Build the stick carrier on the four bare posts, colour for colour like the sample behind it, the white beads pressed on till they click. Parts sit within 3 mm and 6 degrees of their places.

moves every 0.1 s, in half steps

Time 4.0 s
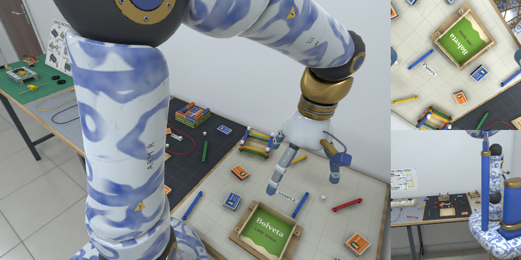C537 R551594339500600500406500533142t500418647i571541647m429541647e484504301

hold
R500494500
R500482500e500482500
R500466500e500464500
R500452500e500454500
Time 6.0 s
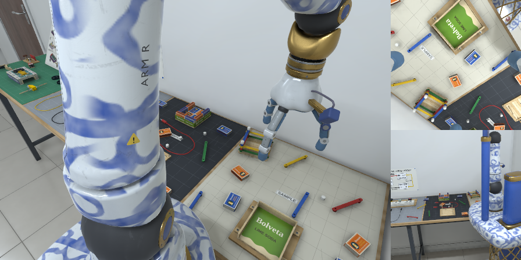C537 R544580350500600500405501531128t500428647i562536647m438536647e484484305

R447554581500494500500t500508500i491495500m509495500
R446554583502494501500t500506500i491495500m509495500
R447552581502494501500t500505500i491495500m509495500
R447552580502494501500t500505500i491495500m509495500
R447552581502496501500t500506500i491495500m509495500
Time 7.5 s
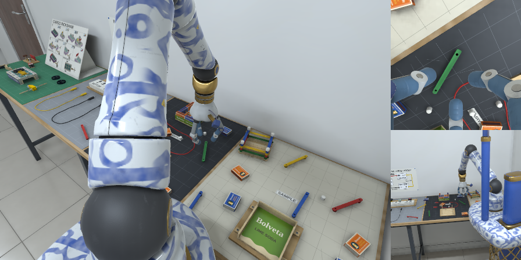C537 R505630410500600499401500516040t500467647i522513647m478513647e480509356

R492574514503498499500t500511500m502499500e500544539
R498542504t500504498i492495497m508495497
Rt500517492i475486486m525486486
Rt500503500i500501500m500500501
Rt500510497i490495495m510495495
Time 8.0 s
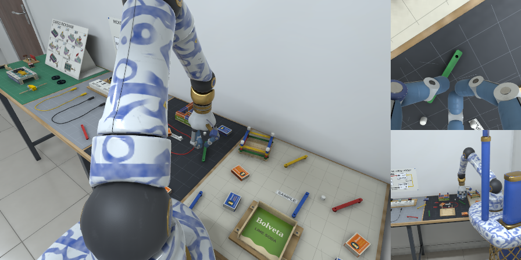C537 R504637411500600500401500515011t500482643i510506642m490505642e480515361

R502502501t500494504i513508506m487508506
R503508508i509505504
R505516518
R507524525
R508530526500498500500
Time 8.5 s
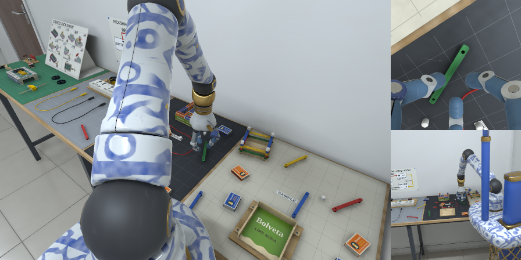C537 R505641415500600500401500515029t500477646i519511646m481511646e480519364

R506532520
R503530512
R502524505
R501518503
R500510500
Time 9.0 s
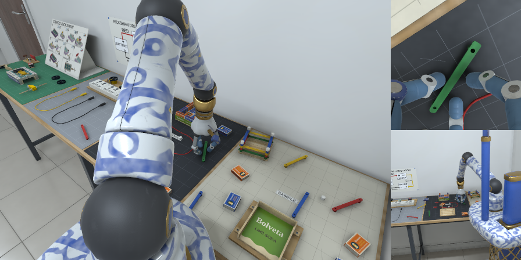C537 R506648418500600500401500514030t500477646i519511646m480512646e482525368

hold
hold
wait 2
R500500500
R500502500
R500504500
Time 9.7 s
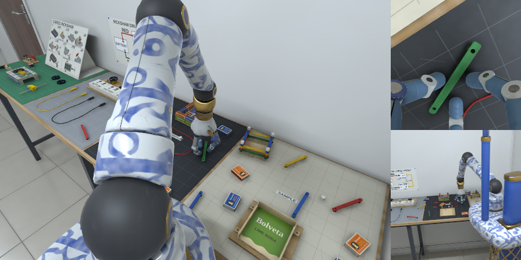C537 R506648418500600500401500514030t500477646i519511646m480512646e482526368

hold
R500502500
R500504500
hold
R501504498
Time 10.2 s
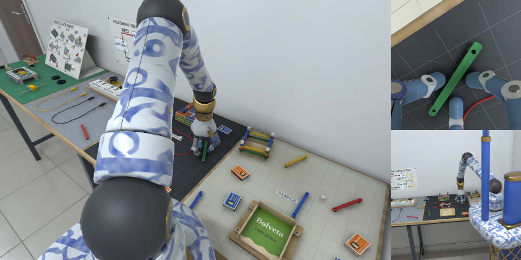C537 R506649418500600500401500514030t500477646i519511646m480512646e482526369

R500500500
hold
R500500500
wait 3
R501502498t500502500i498499500m502499500
Rt500504500i496498500m504498500
R500504500
Rt500504500i496497500m504498500
Rt500504500i496498500m504498500
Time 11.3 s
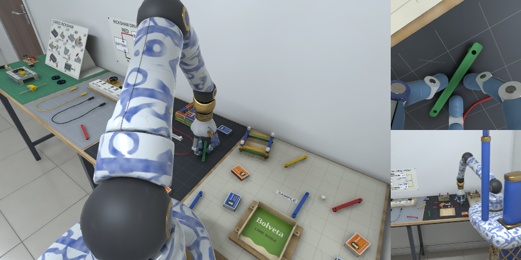C537 R506649418500600500401500514022t500481646i516509646m483510646e482526369

Ri496498500
Rt500504500i496498500m504498500
Rt500504500i496498500m503498500
Rt500499500i496497500m504497500
Ri501500500m504497500
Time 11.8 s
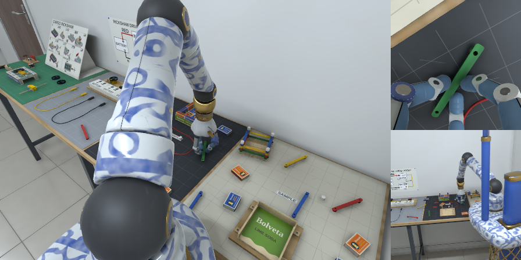C537 R506649418500600500401500514014t500484647i512508647m487508647e482526369

R500498500m504497500
R501488498m504497500
R498464499500498500500t500502499i497498499m501499499
R494442499500492500500t500506498i493495497m505497497
R487434499501480498500
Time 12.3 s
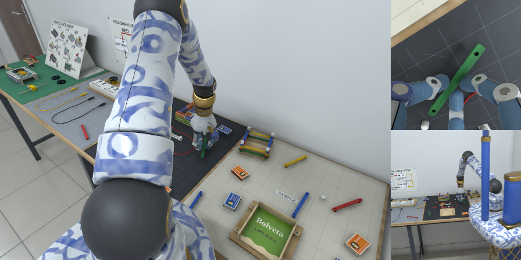C537 R506642418500600500401500512011t500483646i511507646m491506646e482522366

R479438497501468498500i496497498
R466448498503462499500t500505498m502496498
R455458498500462500500i499498499m501496498
R447468496501462498500m501495498
R441480496501462498500
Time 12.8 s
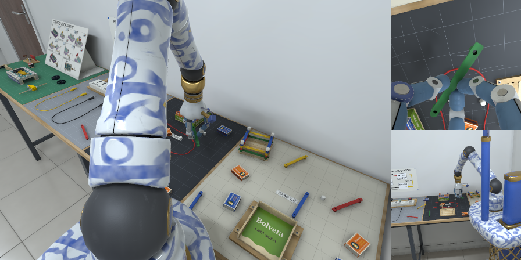C537 R496630417501600502402502480008t500483646i508506645m493505645e478512359

R439490495501462498500i497497498m502497498
R439496495501462498500e471490492
R436498496501462498500
R434498495501462498500
R437498494501462498500
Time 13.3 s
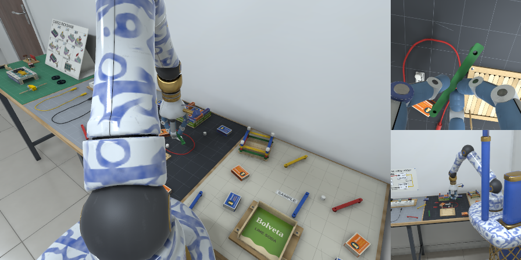C537 R479628416503600504415504447007t500483646i507506645m493505645e471509356

R439498495501462498500
R436502496499462497500
R436504496499464497500
R441512496501474498500
R448516494500486500500
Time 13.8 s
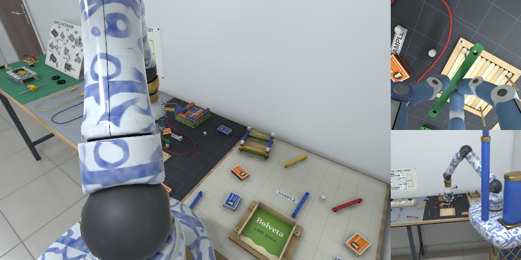C537 R463629415504600505436506423007t500483646i507506645m493505644e465509355

R469512497
hold
R500500500
hold
R500502500
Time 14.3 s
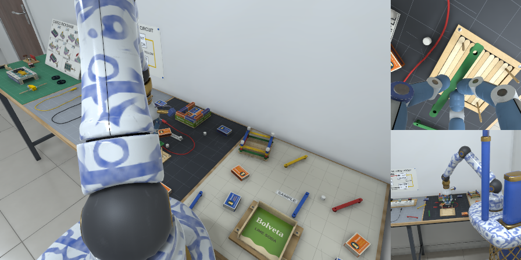C537 R458631414504600504438506422007t500483646i507506645m493505644e463510356

R498508504501500498500i499497499m502498499
R498516510502498496500
R495520515
R496520514501498498500
R497514507
